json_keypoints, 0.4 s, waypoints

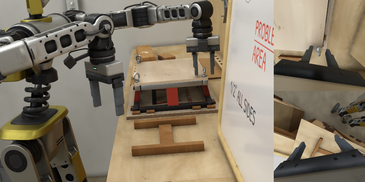R 360 -301 163, 0 0 -100, -77 64 0, 99. L 575 129 138, 0 0 -100, 100 6 0, 43. Base. Camera 694 -1249 492, -25 93 -28, 97 23 -10
{"right": {"points": [360.2, -300.4, 283.0, 405.4, -339.1, 163.1, 314.4, -262.6, 163.0]}, "left": {"points": [574.9, 128.6, 258.1, 606.3, 130.5, 138.1, 543.3, 126.5, 138.1]}, "base": [0.0, 0.0, 0.000]}

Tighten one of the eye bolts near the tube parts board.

{"right": {"points": [360.1, -300.2, 283.0, 406.0, -338.8, 163.1, 313.3, -262.8, 163.0]}, "left": {"points": [574.3, 129.2, 264.0, 605.3, 134.7, 144.0, 543.2, 123.7, 144.1]}, "base": [0.0, 0.1, 0.000]}
